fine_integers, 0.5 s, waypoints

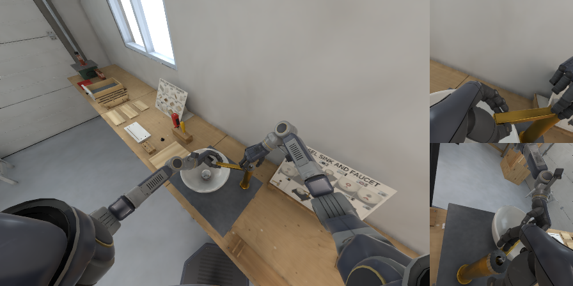R 501 -119 1069, 0 0 -100, -36 93 0, 54, tips 15 12 124, 24 81 126, 7 81 125, -10 40 66, -21 39 59. L 513 39 1047, -6 -81 -58, -100 8 0, 17, tips 15 -31 125, 24 -63 125, 6 -63 125, -10 -43 56, -22 -42 50. Base. Camera 112 11 1680, 65 8 -76, 13 -99 0
50079,-11878,106945,-5720,30888,42,5423,1478,1212,12409,2397,8119,12574,662,8150,12517,-982,4015,6599,-2106,3944,5907,51271,3880,104706,15736,-17012,8120,1727,1525,-3075,12460,2385,-6301,12521,624,-6302,12544,-1008,-4317,5553,-2205,-4198,5047,0,0,0

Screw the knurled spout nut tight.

50014,-11866,106843,-5691,30921,36,4414,1478,1662,12409,2396,7573,12513,662,7700,12517,-990,4007,6547,-2077,3947,5912,51251,3830,104622,15742,-17002,8105,258,1751,-4479,12059,2274,-5648,12330,593,-5600,12277,-1021,-4343,5544,-2132,-4111,5092,-11,-6,1
